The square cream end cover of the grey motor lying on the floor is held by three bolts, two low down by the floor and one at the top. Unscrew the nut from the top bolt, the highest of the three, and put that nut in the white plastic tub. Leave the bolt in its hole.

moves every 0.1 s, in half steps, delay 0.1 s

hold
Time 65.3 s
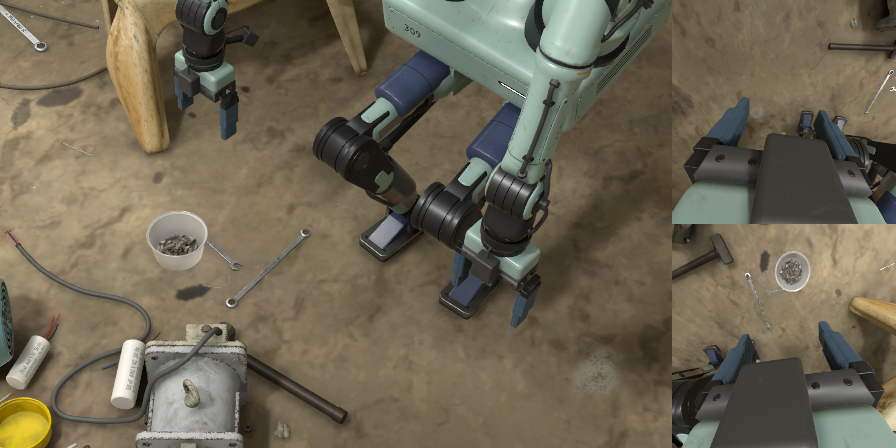C548 R464825602500600500425500567094e479694615 L573810498500600500425500567094e588681520

R500504500 L500504500
R500514500e500512490 L500514500e498512498
R500522500e501520486 L500522500e497520495
R500524500e501522486 L500524500e499522496
Re500516492 L500516500
hold
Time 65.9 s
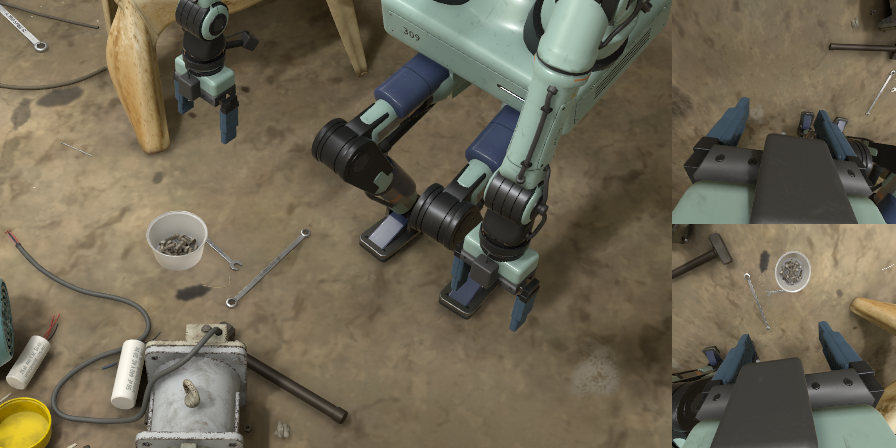C548 R464828602500600500425500567094e479697613 L573813498500600500425500567094e587684519

hold
hold
R501512496500484500460
R504524491500466500460
R505540485500440500460
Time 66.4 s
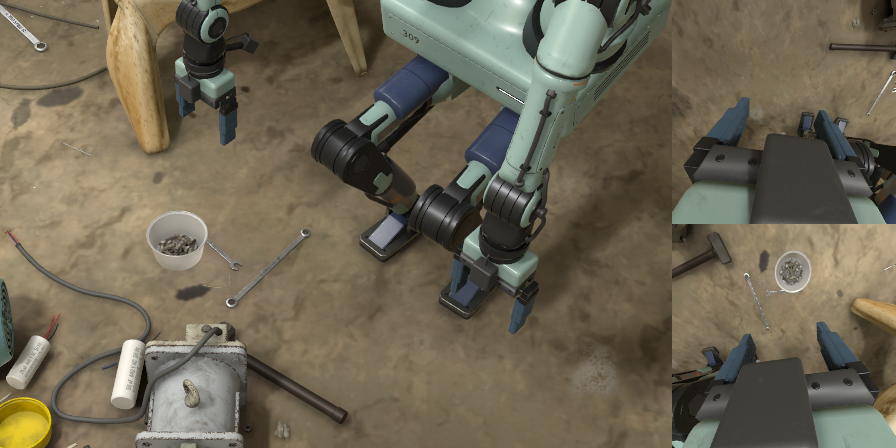C548 R464829602500600500423500564058e479698612 L573813498500600500425500567094e587684519

R509554479500422500468
R509562477500408500500
R509566475500402500500
R508566475500400500500
R509566475500400500500
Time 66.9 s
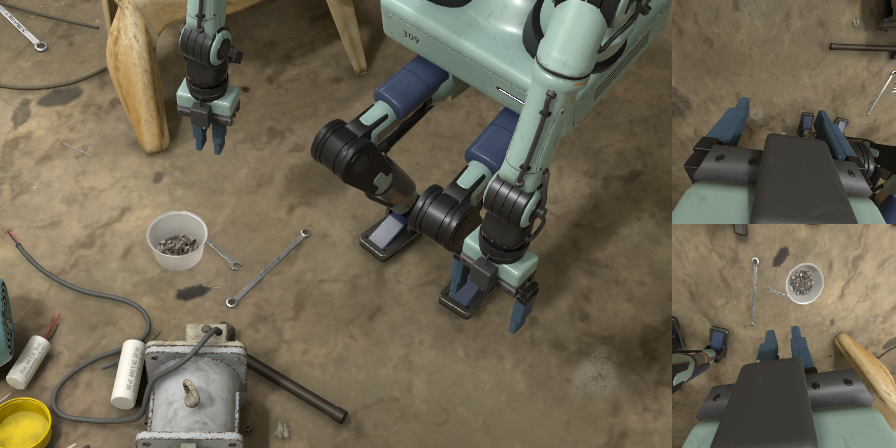C548 R466840598500600500401500512022e477709608 L573813498500600500425500567094e587684519

R509566475500400500500
R509566475500400502500
R511568476500400502500
R513568476500400502500
R515568477500400502500
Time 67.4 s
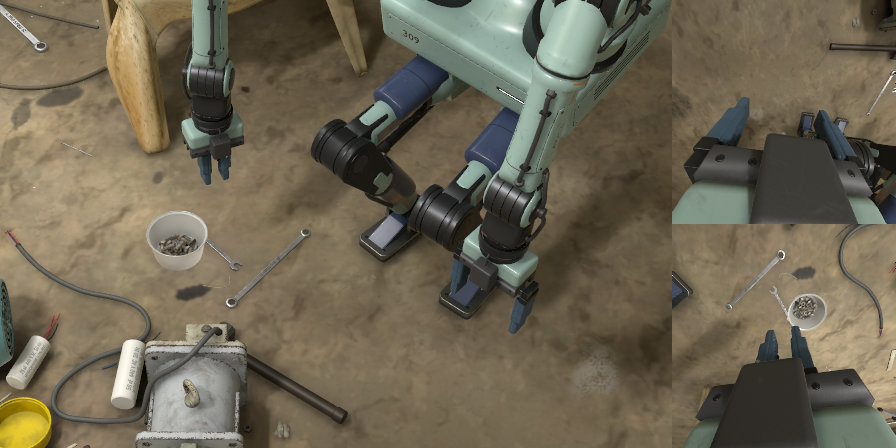C548 R468854593500600500416500445022e477723602 L573813498500600500425500567094e587684519

R519566478499400504500
R523566480499400506500
R527566481498400508500
R527566481498400508500e601578385
R527564479498400510500e606584400
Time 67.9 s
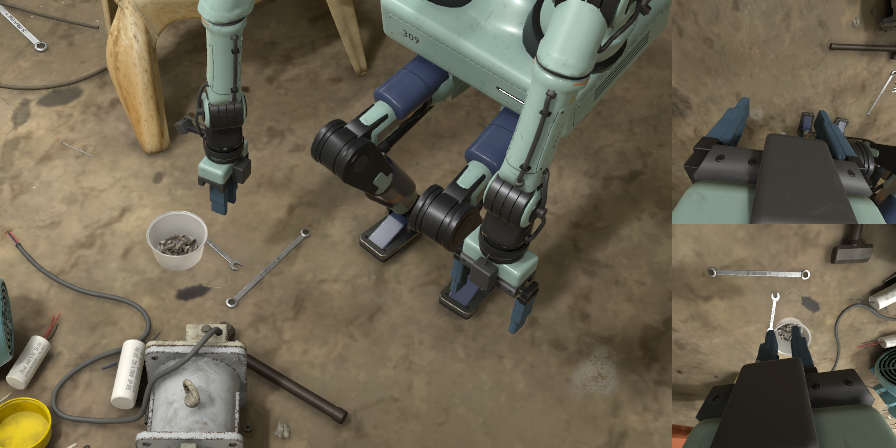C548 R472868589497600499471498404022e488737586 L573813498500600500425500567094e587684519

R527564479498400510500e601586424
R527564479498400510500e599590442
R529564482498400510500
R531566482496400509500
R533578481496402507500
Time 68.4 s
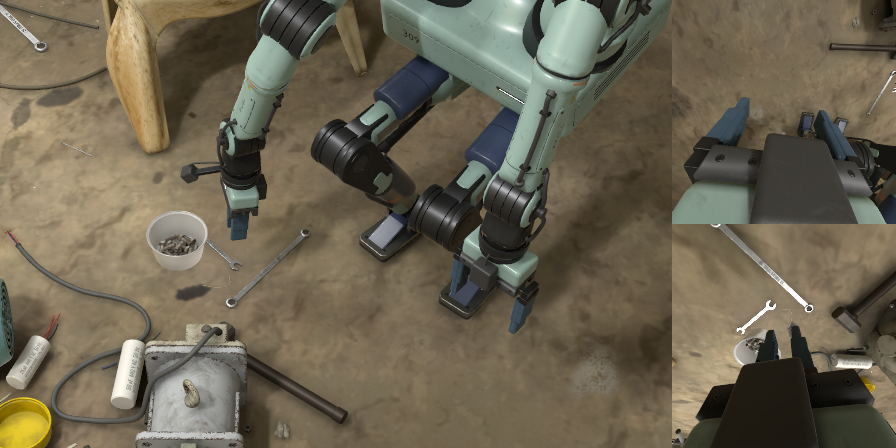C548 R478881585494600494539497408022e507754574 L573813498500600500425500567094e587684519

R535586481498406508500
R532588486499432506500
R526578491499460504500
R515554497e505546526
hold
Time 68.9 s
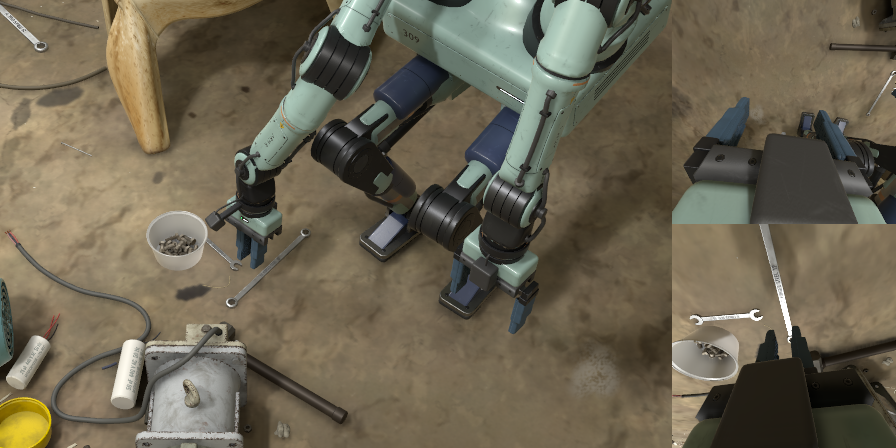C548 R484897582494599490579498439022e517771578 L573813498500600500425500567094e587684519

hold
hold
hold
R500530498e480520526
R501556496498500498500e470540551
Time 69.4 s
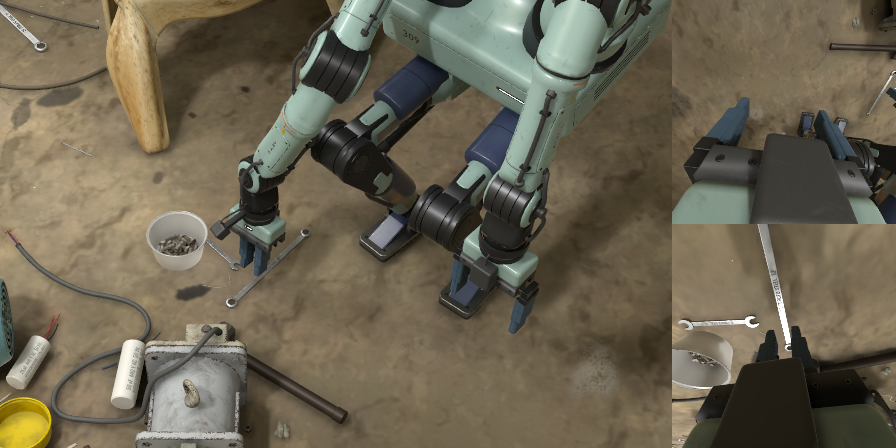C548 R484900582494599489580498440022e515772579 L573813498500600500425500567094e587684519

R501566496e472552561
R498554498e485546552
R498534498e494532536
R498520500e498520520
R500510500e500510510
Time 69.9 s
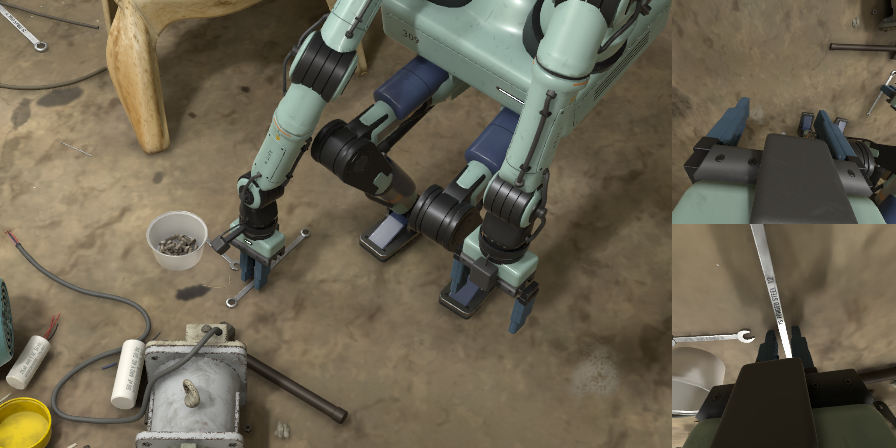C548 R485910582495599489580497440022e512781588 L573813498500600500425500567094e587684519

Re499504504
R500504500500500502478
hold
hold
hold
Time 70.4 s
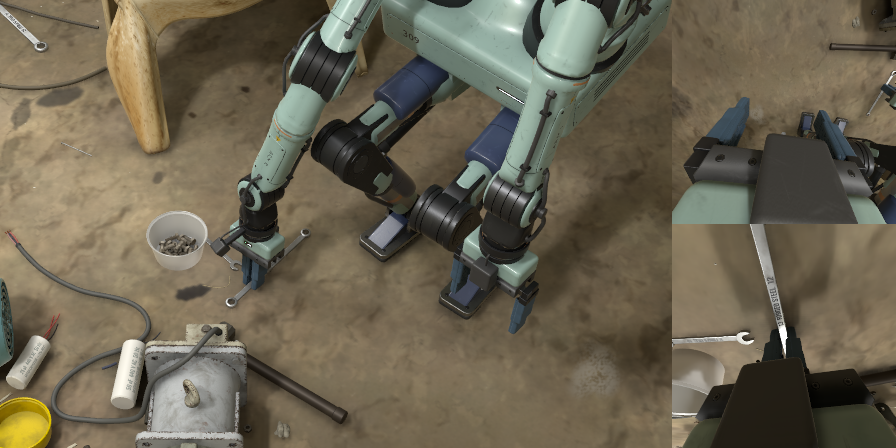C548 R484910582494599489580498440010e512781588 L573813498500600500425500567094e587684519

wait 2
R497482495
R492456488
R482418480
R479388473500500498500
R481378465497508493500
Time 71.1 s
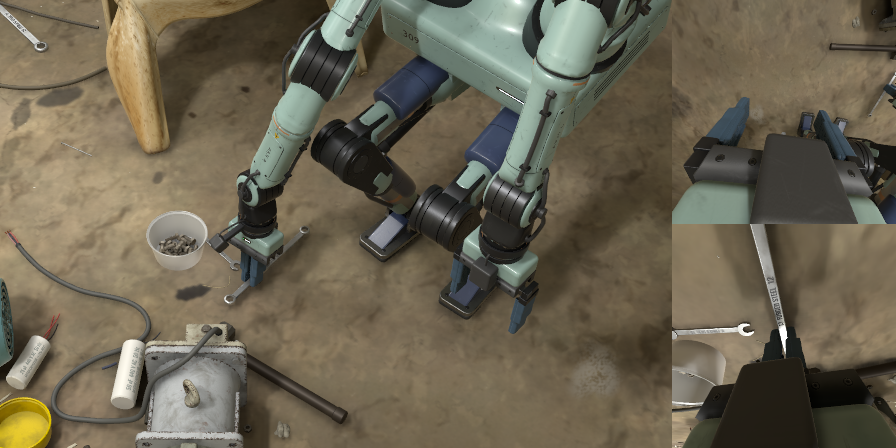C548 R482900579494599488580498440011e511771581 L573813498500600500425500567094e587684519

R489382457495518487500
R501404451490530479500
R509428451487538475500
R514450454486540472500
R514462456486542472500
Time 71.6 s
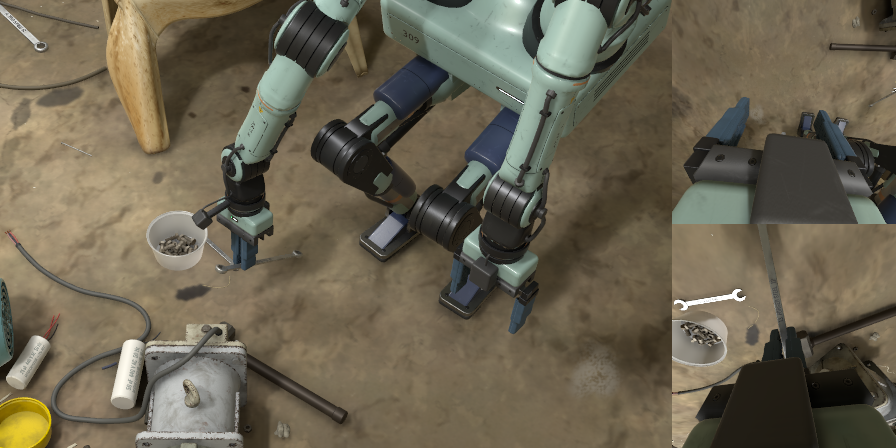C548 R481883571502599483569487428010e504753576 L573813498500600500425500567094e587684519

R514466454485540474500
R514468456485542474500
R514468456485540474500
R516468456486540472500
R514468456486540472500
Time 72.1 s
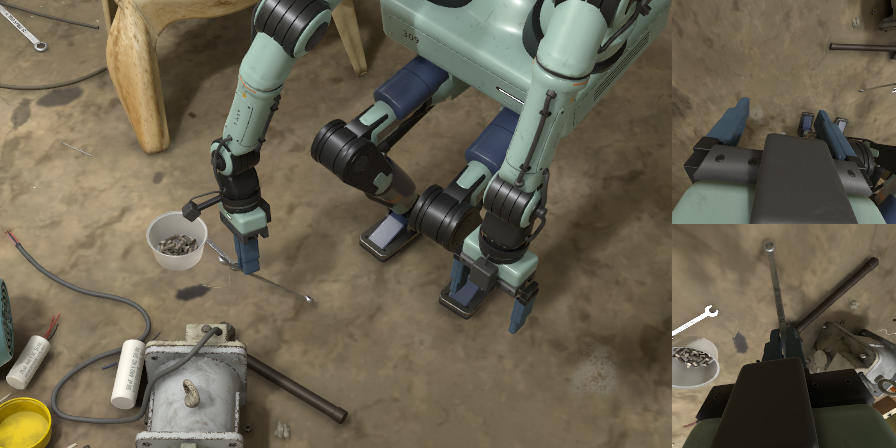C548 R484876562512595471542469415010e498748579 L573813498500600500425500567094e587684519

R514468456486540472500
R512468455485540474500
R510468455485542474500
R510468453485542474500
R510466453485542474500
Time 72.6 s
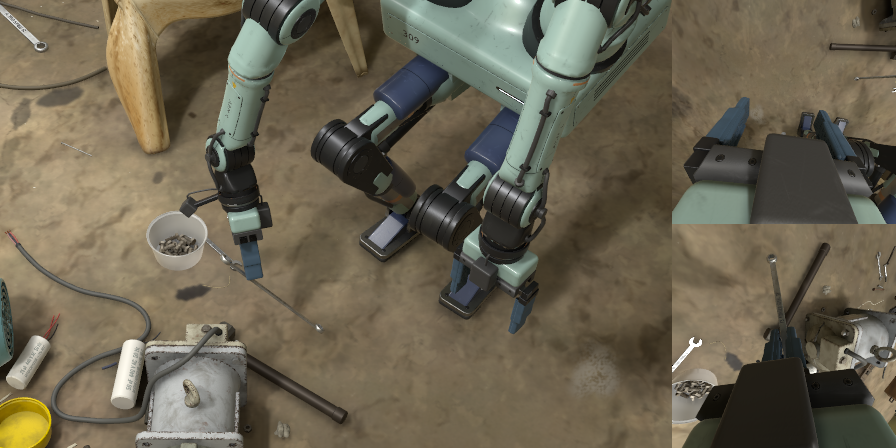C548 R487870553519588457510455411010e494745581 L573813498500600500425500567094e587684519

R510466455485540474500
R510466453485540474500
R510468455487540475500
R510468455487540475500
R510466455485540474500
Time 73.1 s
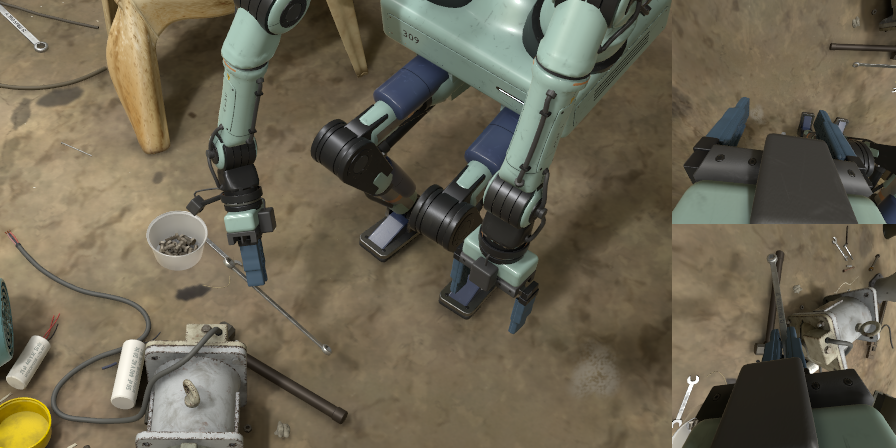C548 R489863544520580443476448418010e491743584 L573813498500600500425500567094e587684519

R508466455485540474500
R507468457485540474500
R507466457485540474500 L498500502500500500460
R507466457485540474500 L489500504503496505460
R507466457485542476500 L474502507507490508461
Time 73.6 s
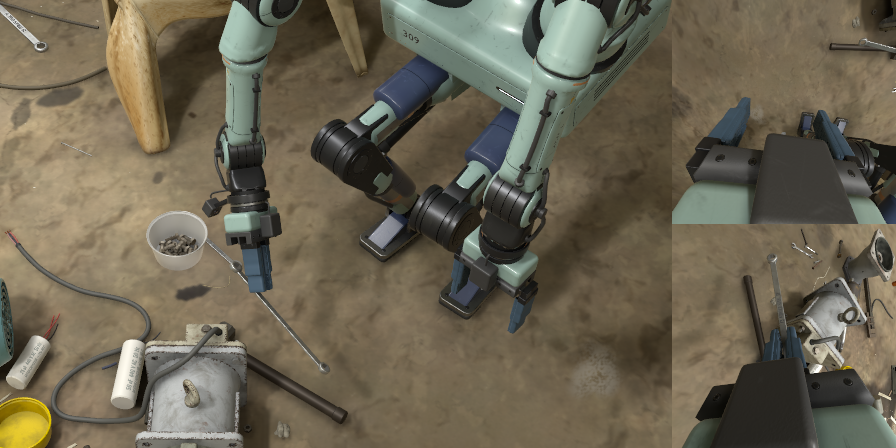C548 R490856534514569430443448437010e489741586 L573814498500600500425499566054e587684519

R507468457485542474500 L455502511511482515500
R506468456485542474500 L435504514514476519500
R505468458485540474500 L425504516518474522500
R506466456485540476500 L420504517519472525500
R505468458485540474500 L418502517519472525500
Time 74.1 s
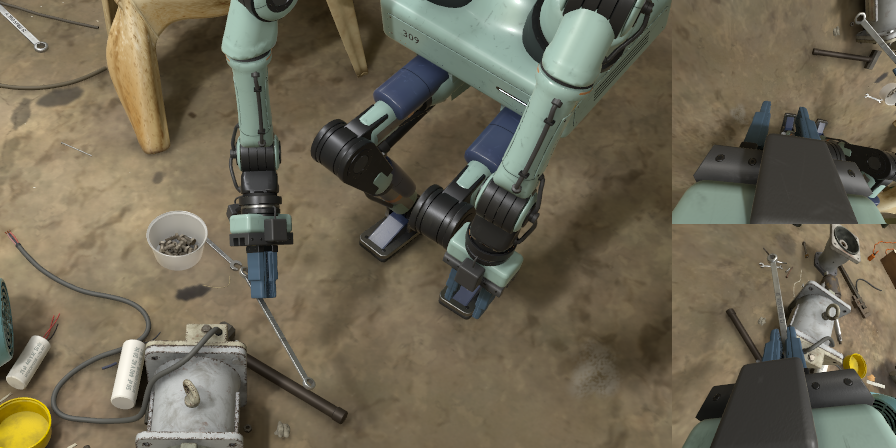C548 R492850526505561421421454459010e488741587 L563814500488599508418486555038e592688515

R505468458485540474500 L418500517519470525500
R501470459483538474500 L418500517519470525500
R499472459482536471500 L418502517519470525500
R491476457478532469500 L418502517519470527500
R483482455477526466500 L418500517519470527500
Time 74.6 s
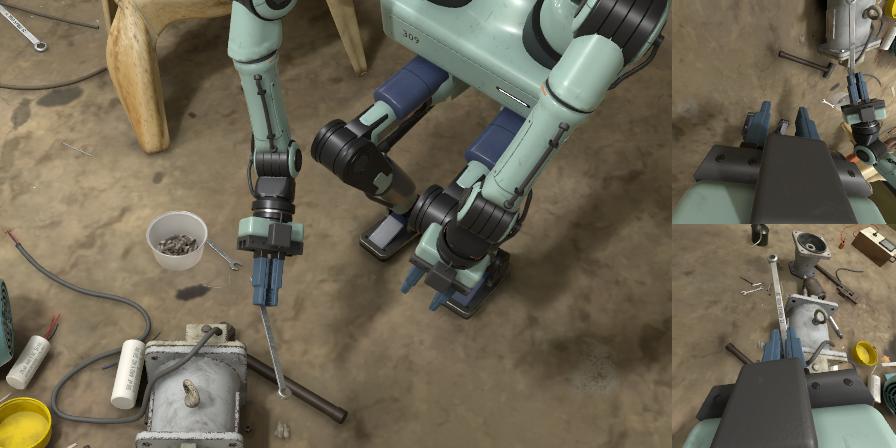C548 R492844518493552415407467487010e488742587 L546815504470594517413466535038e596694510

R471490457471518465500 L419500515519472527500
R460500460469510465500 L419500515519472525500
R451510463465502466500 L419500515519470525500
R450520467466498468500 L421500515519472525500
R460532475473496476500 L434500512516476522500
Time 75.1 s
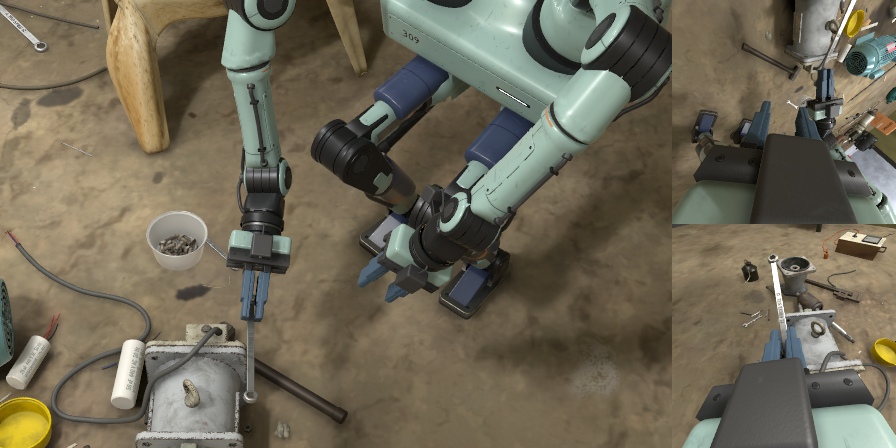C548 R485843509495535406401490501010e487756593 L530815507450584520416448511038e600704505

R475542484483498484500 L449498507511480517500
R487534493 L469498503506488510500
hold
R498506500498500500500 L494500501502498502500
hold
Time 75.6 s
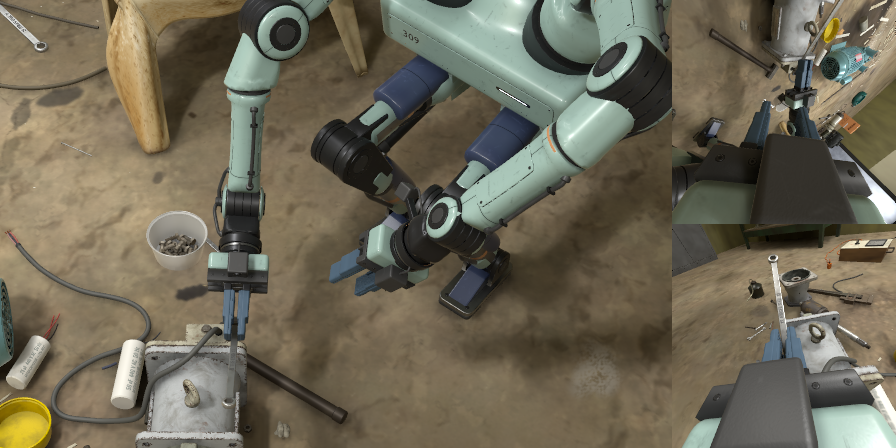C548 R481849506499526403400499501010e492767595 L521815509441578520420440499038e602710503

R500500500
hold
hold
R502496502500498502500 L505502497497504503492
R503492507497494503500 L510506490496510509500
R505486515496486509500 L518510482490518518500
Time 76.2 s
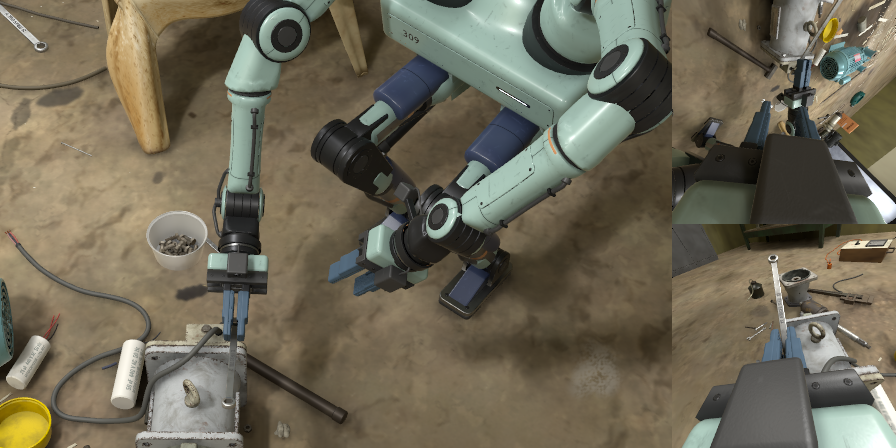C548 R481849506500526403400498500010e492767595 L522815508440578520421439500038e604711502

R509480523493480513500 L526514477488524526500
R510474527492474517500 L530514474485528530500
R512474529492474517500 L531514472485530531500
R512474529492472519500 L529514472483530531500
R512474531490472518500 L528514473483530531500
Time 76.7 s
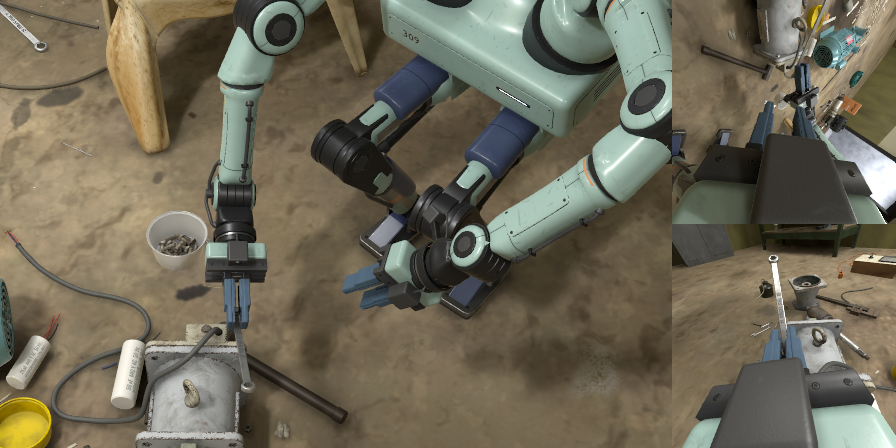C548 R483845511512522403402489486010e489764596 L527817504431568525434427519030e619724500

R512476531490472518500 L525512479483530531500
R512476531490474518500 L520510482483530531500
R512480531492474519500 L515508487483530531500
R512482531492472517500 L512508492485530531500
R512484531492472519500 L507506497485530531500
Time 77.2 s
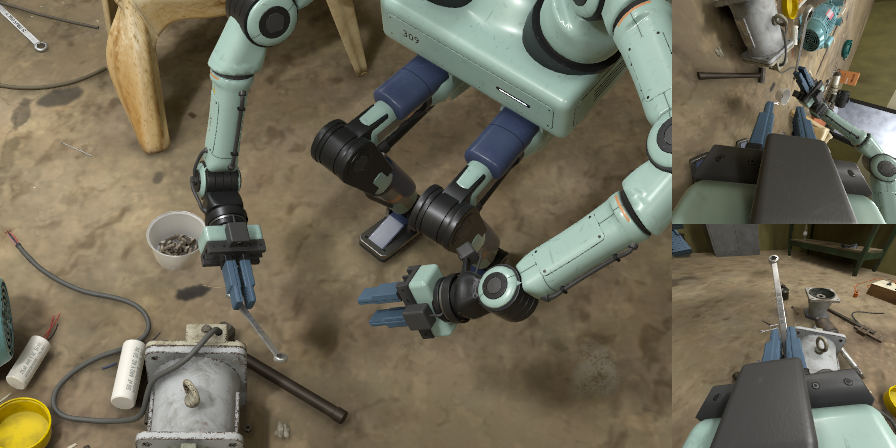C548 R485841517527519406408475469010e487761597 L531819500424556533457419539030e628738502

R512484531492472519500 L502504500485530531500
R512488531492474519500 L497502503483530531500
R512490531492474517500 L494500507483530531500
R512492531490472516500 L494500509483530531500
R512492531490472516500 L494500511485530530500
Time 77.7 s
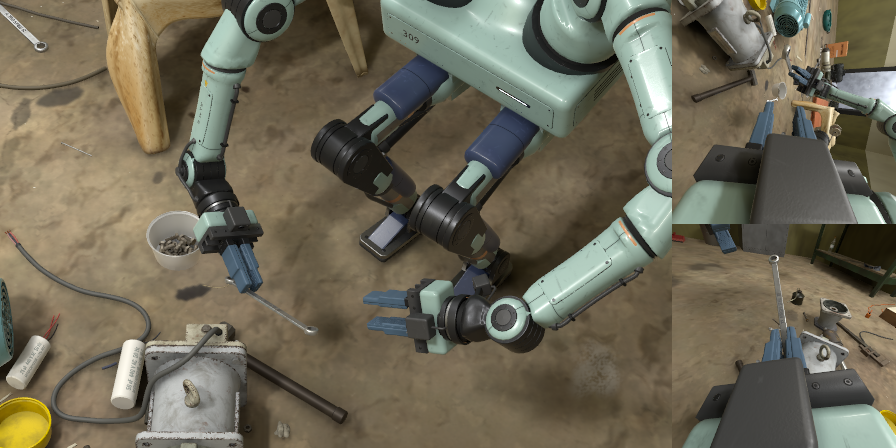C548 R487838524542519411420462454010e486759598 L531820500421543544485418555030e628749504

R511494533492472519500 L494500509486526526500
R512494531492474519500 L494500507490520518500
R509494526493478515500 L497500503493512513500
R506496520494484509500
R504498511
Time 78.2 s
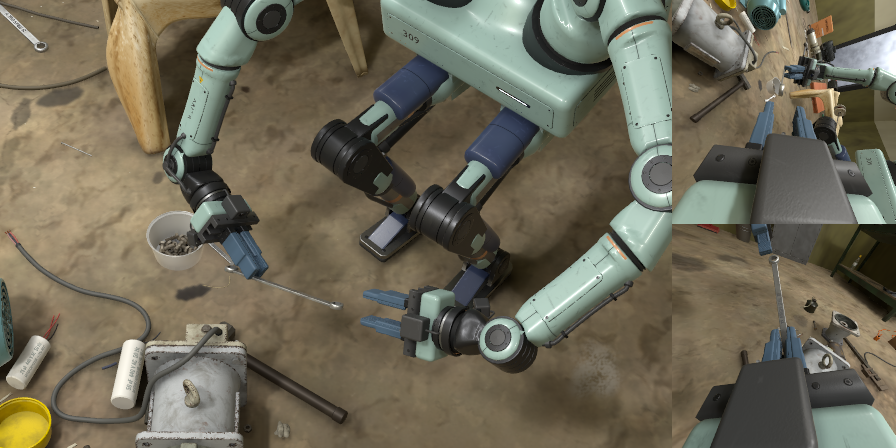C548 R489837530555520419435450443010e485759598 L530820502423535553506422562030e625755505

L500500500500500500500
hold
R500500500500500500500
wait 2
L475512519
L451524536500500500492
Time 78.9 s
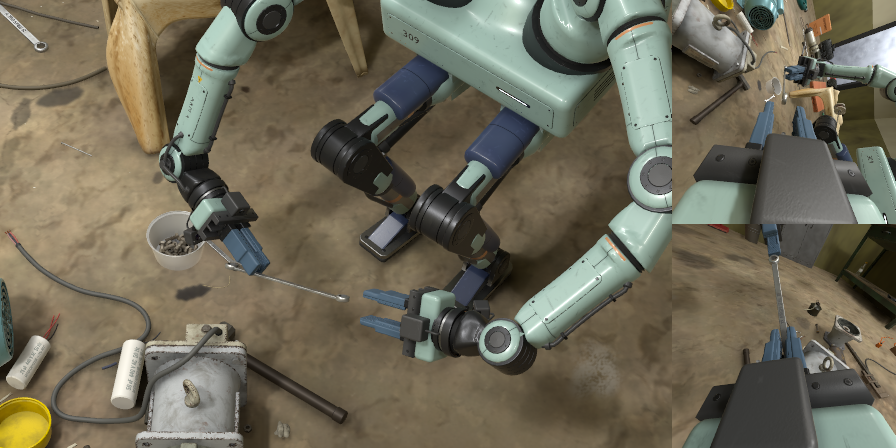C548 R490837531557520420437449442010e485759598 L530820502423535553507422562030e624755505

L439530546
L444526539
L461518528
L473512519
hold
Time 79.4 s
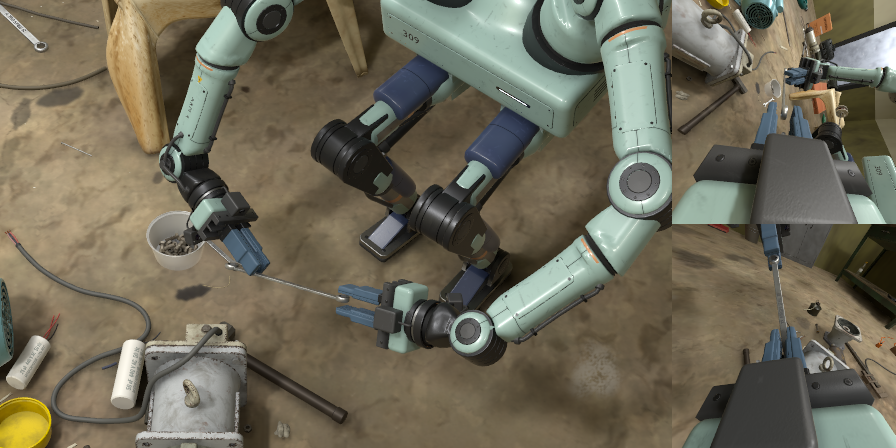C548 R490837531557520420437449442010e485759598 L520825509423535553507422562022e618759506

hold
hold
L500500500500500500478
hold
hold
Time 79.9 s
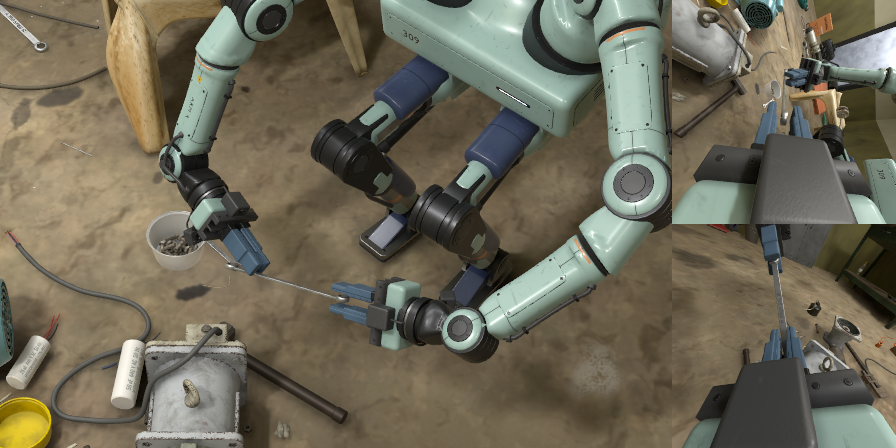C548 R490837531557520420437449442010e485759598 L519825510423535553507422562007e617759506

hold
hold
hold
R500500500500500500512
hold
hold
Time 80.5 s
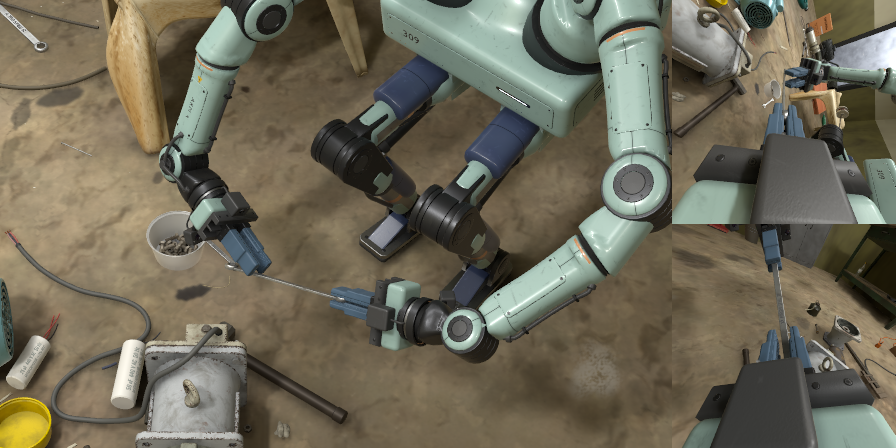C548 R490837530557520420437448442022e486759598 L519826510423535553507422562007e617759506

hold
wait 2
R491492514
R482486527502502500500 L500500500
R470488534511510498500 L505502497494500501500
R469498530519520496494 L510504494485502501500
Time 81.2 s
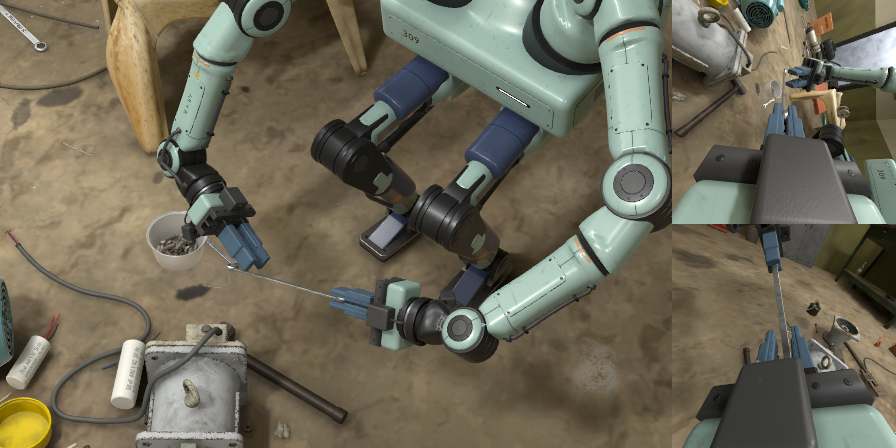C548 R487835534556521420436449442022e483756599 L519826510423536553507422562007e618759506

R474514517526528493500 L519508490475504503500
R484526507530532494500 L526512485467504503500
R491536496532534493500 L528512484460506504500
R493538492534534493500 L531512480458506505500
R494542490534534493500 L531512480456506505500
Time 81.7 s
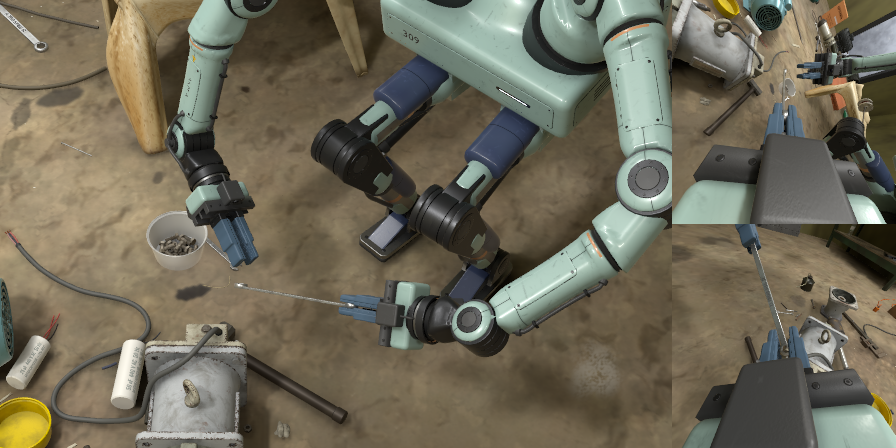C548 R484840535539535415422464449016e481748599 L524828507424546546510438578007e623755505

R494542490534534493500 L531514480456506505500
R496542491534536493500 L531512480456506505500
R495542493534536493500 L531514480458504505500
R495540493534536493500 L531514480458504505500
R497540493534536493500 L529520482458502507500
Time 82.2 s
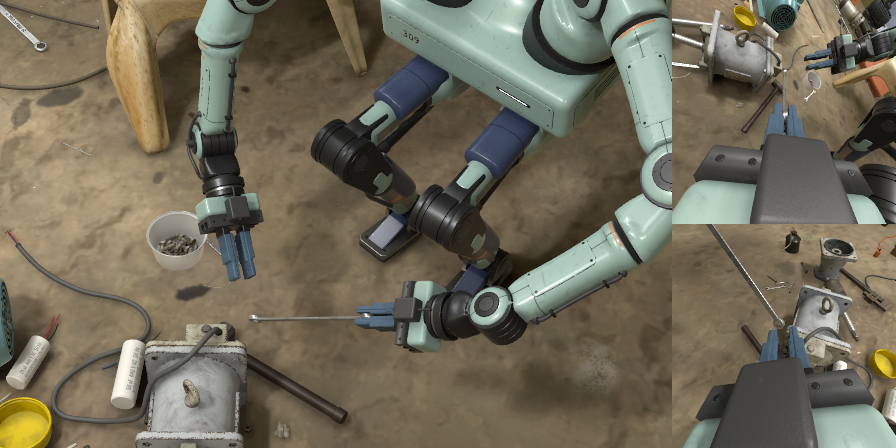C548 R483848533521554418410478463016e482744595 L530831503423555533514465593007e630752505

R495540495534536493500 L523532487459500509500
R497542495534536493500 L516546493464494515500
R497542495534534493500 L500564502471490520500
R497542495534534493500 L482576506480486524500
R498544491536534494500 L470568506488490518500
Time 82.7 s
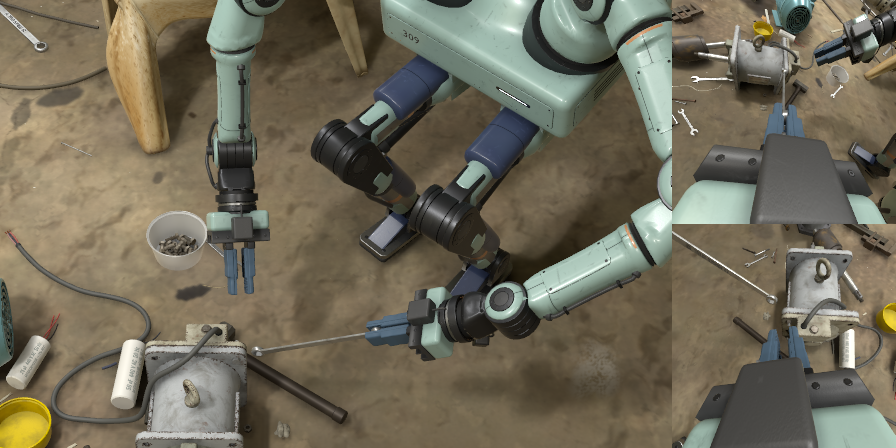C548 R482857532505571430402490482016e485742590 L532840502417553517513489599007e637764512

R497546485538532494500 L464550504
R500552471542526497500 L473526502
R501556459541520499500 L483512502500498502500
R502552455537512500500
R500542461531508501500 L498500500
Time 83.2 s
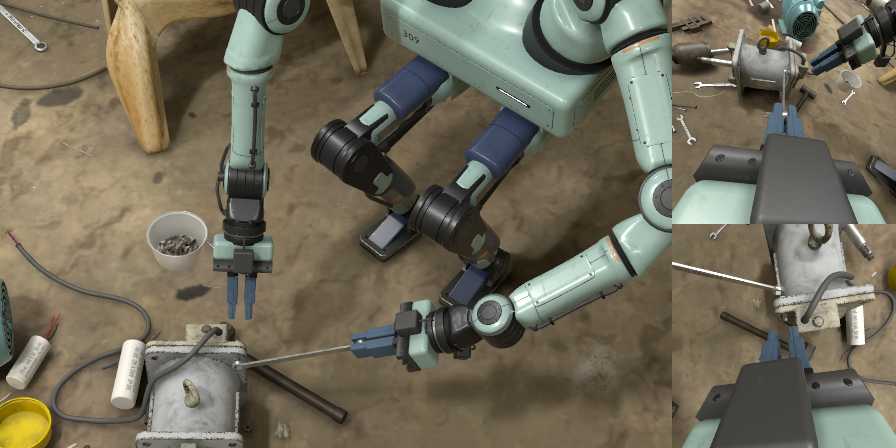C548 R482867526497587451400495497016e493747583 L527847502414550513510492599007e634773516

R499526475520504500500
hold
hold
hold
hold
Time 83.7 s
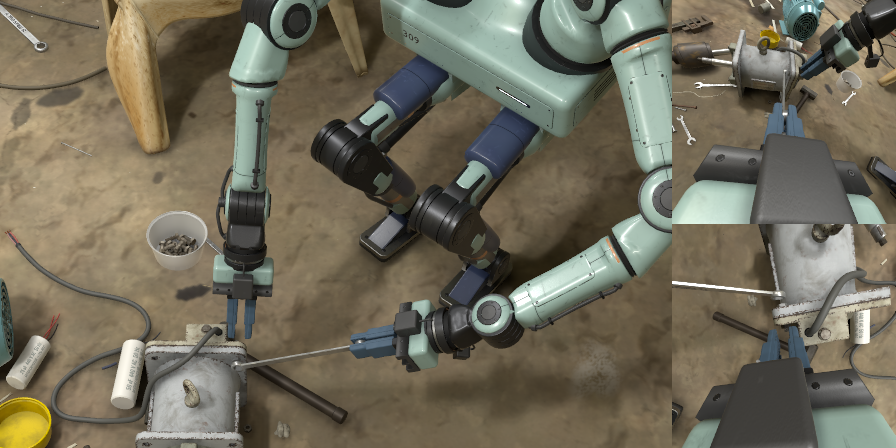C548 R482870523496591459400495498016e494752583 L527847502414550513510492599007e634773516

hold
L489506502500500500500
L480510506500500498500
L481510514
L488506518
L496502518
L500500516
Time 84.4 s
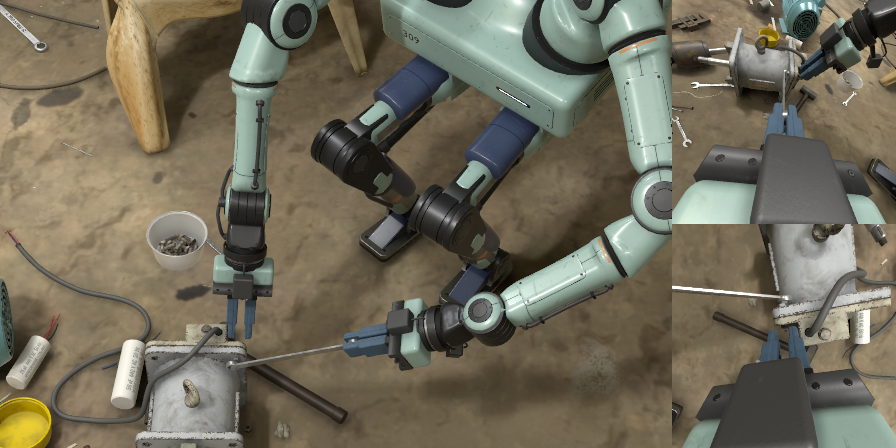C548 R482870523496591459400495498016e494752583 L524848504415551512510492599007e632774516

L506496511
L508494508
L510492508500502500500
L510494512498498502500
L507496524496494501500
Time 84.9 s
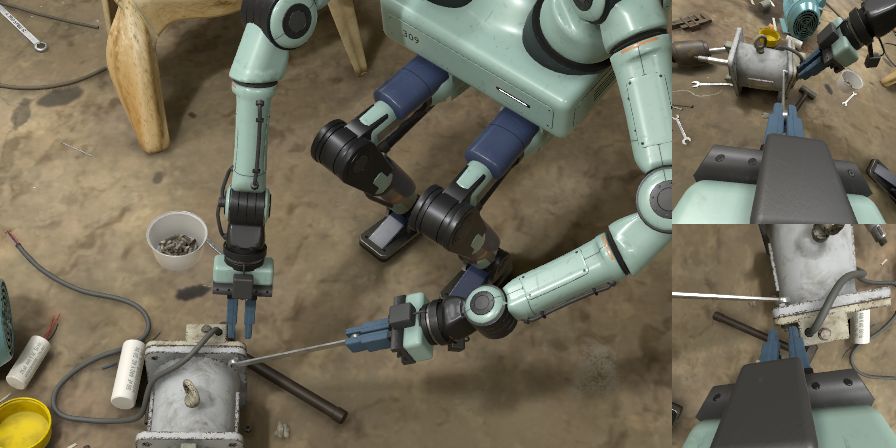C548 R482870523496591459400495498016e494752583 L526848506414551510508493599007e634773516

L504496536494490501500
L504496540492486500500
L502498539492486500500
L497496532494490499500
L495494521497494497500
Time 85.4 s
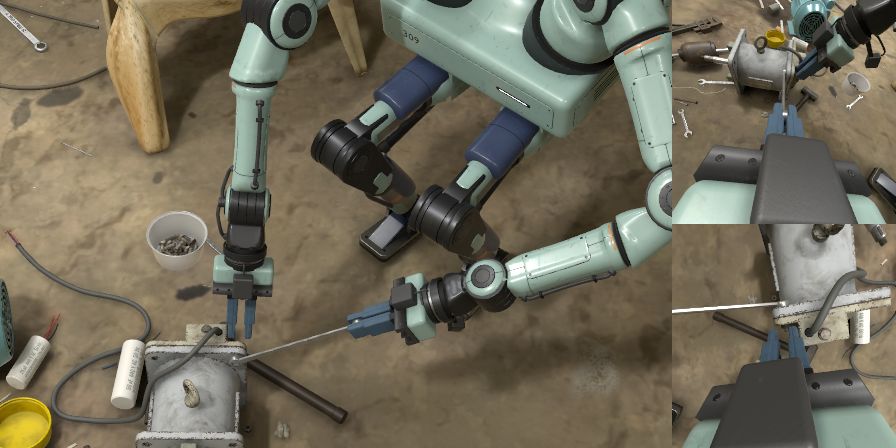C548 R482870523496591459400495498016e494752583 L526847513414551499498499600007e638775518

L497500514500498500500
L503508507501502506500
L505510505
L503508503
hold
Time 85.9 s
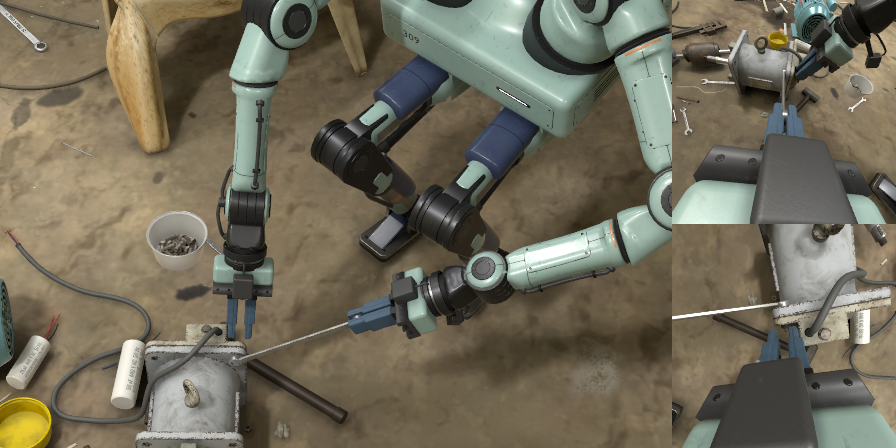C548 R482870523496591459400495498016e494752583 L526848514413549497497500600007e640778521

hold
hold
R498506498
R497512497
R495516497
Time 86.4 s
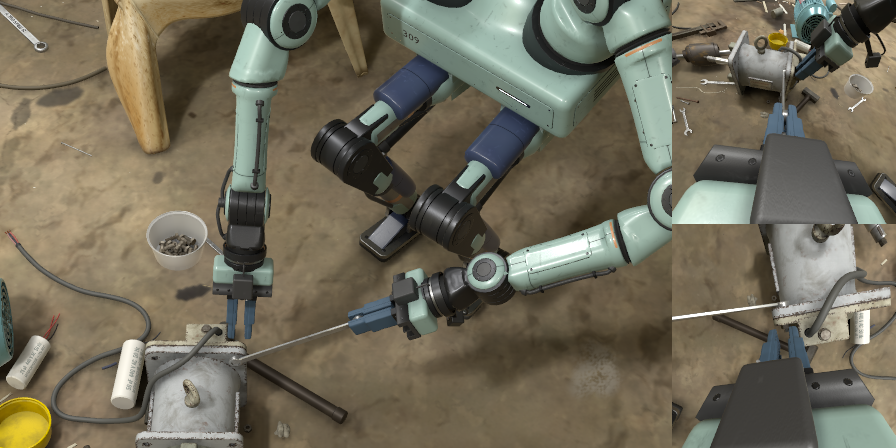C548 R482871523496591459400495498016e494753584 L527848514413549497497500600007e640778522

R494516499
R494514499
R494512501
R494512501
R494510501
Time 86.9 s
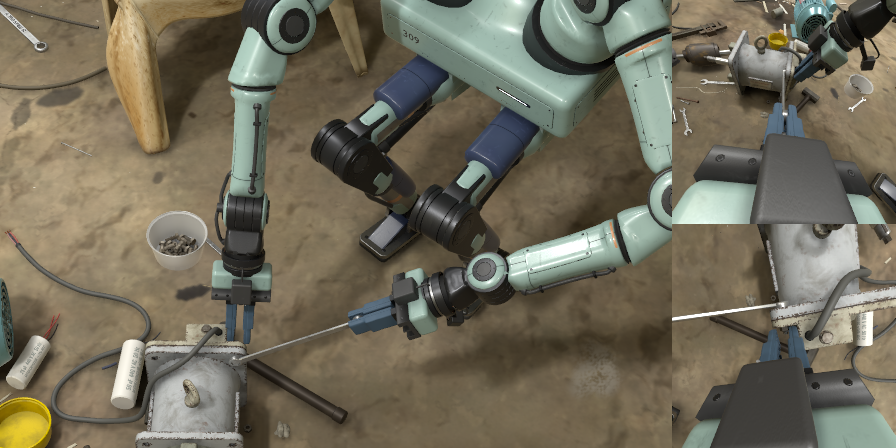C548 R481873523496591459400495498016e494757586 L526848514413549497497500600007e640778522

hold
hold
hold
L487482503503504488500
L475464503503504476500
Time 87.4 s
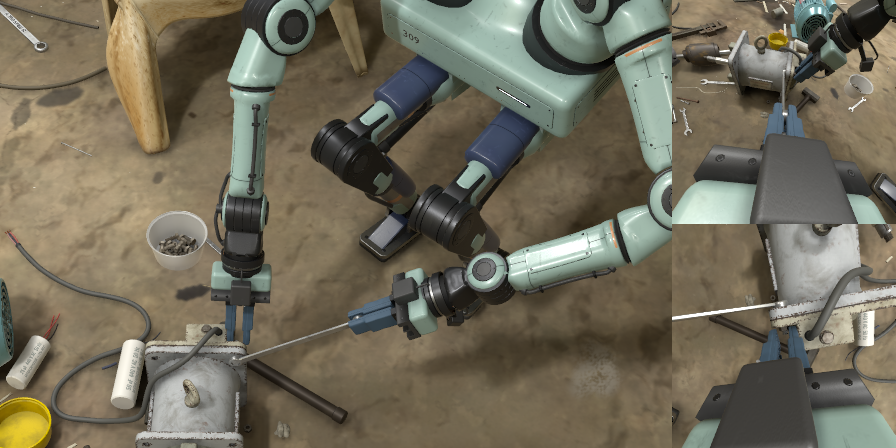C548 R481874523496591459400496499016e494758587 L526848514414550497497500600007e639777520

L465450502503504466500
L459446501504504464500
L455446500504502464500
L451448501504502464500
L447450501504502464500
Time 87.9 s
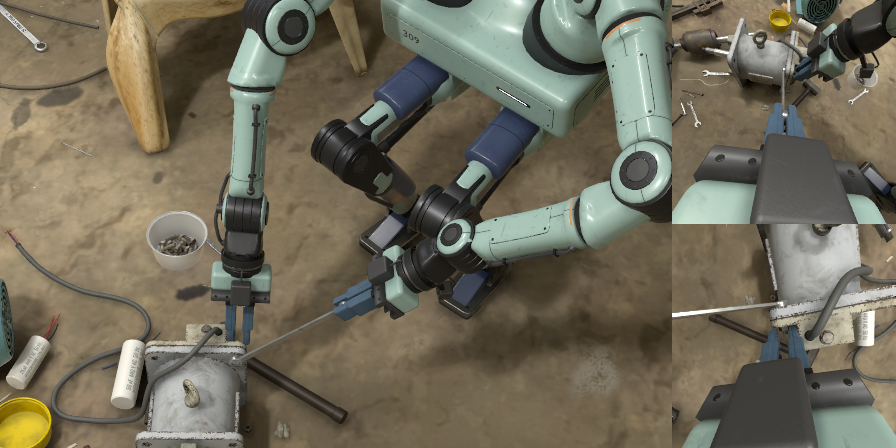C548 R481874523496591459400496499016e494758587 L519838514429571497497500600007e612744501

L445452500503502466500
L440454501503502466500
L438456501503502466500
L434460502503502466500
L432464501503502468500
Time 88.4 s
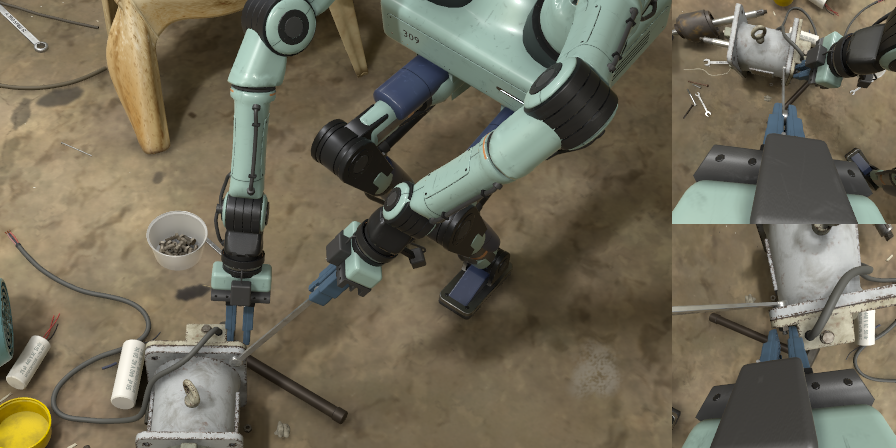C548 R481874523496591459400496499015e494758587 L510830514451587498497500600008e578715509

L430468501504502470500
L426470500504502470500
L422472501503502468500
L418474502501502467500
R496502501 L418478502501500466500
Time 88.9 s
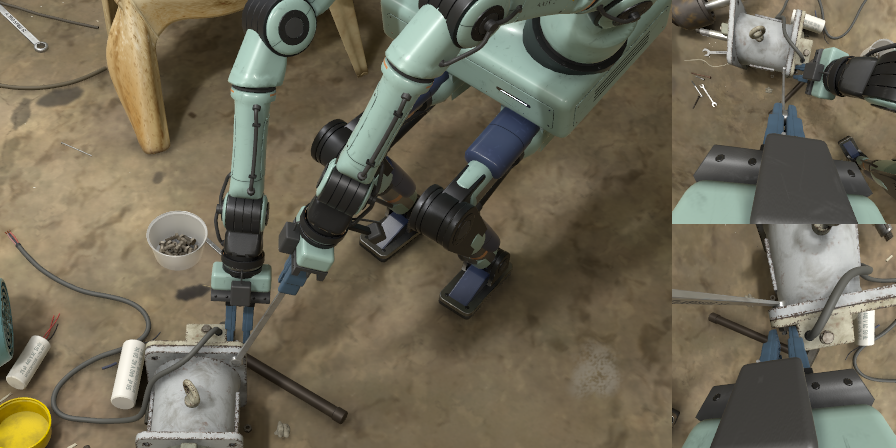C548 R481874523496591459400496499016e494758587 L498824513473596499497500600007e548706540

L420482503501500466500
L425488504501500467500
L433494506502502472500
L441496506501502476500
L458498505502502482500
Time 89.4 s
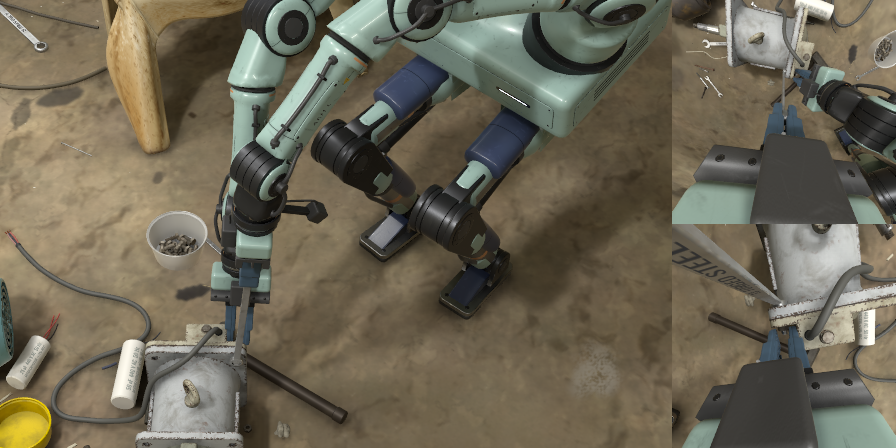C548 R481874523496591459400496499016e494758587 L484821513496600499497501600007e538725552

hold
L489500506502500498500
hold
hold
hold
R496496499503498503500 L510502502504500511500
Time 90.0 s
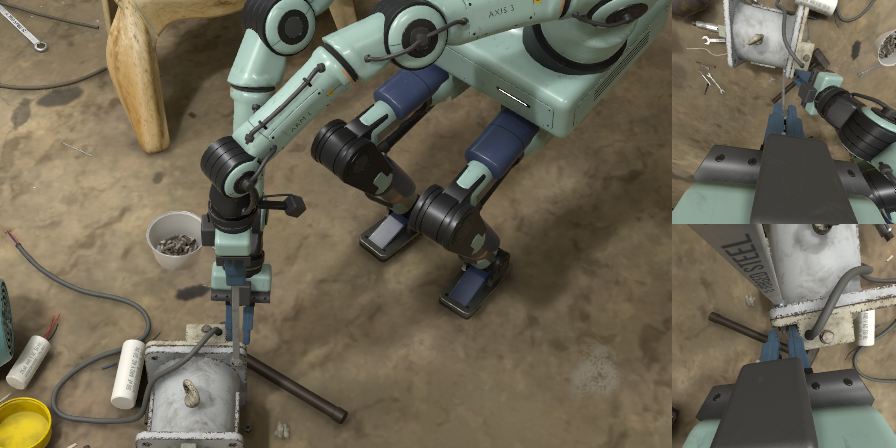C548 R481874523496591459400496499016e494758587 L482821513501600499497501600007e538732551

R498490500508498502500 L524502503504500519500
R498488500510500502500 L544506504504500529500
R498488500512500503500 L562510505502500535500
R498492500512500503500 L574516506502500539500
R498494498514500501500 L582522508503500542500
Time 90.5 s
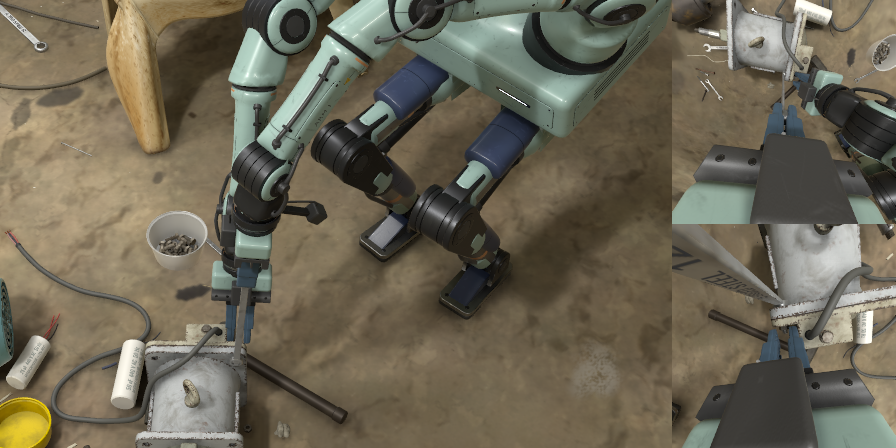C548 R481873523496593464400495498016e495756585 L488822513484599499497501600007e541712549

R498496498514500501500 L586528511504500540500
R498496498512502501500 L579532511503502533500
R498498498510500500500 L569532511502502529500
R498498500510500500500 L560532507504502528500
R498498500510500502500 L556534504504502529500
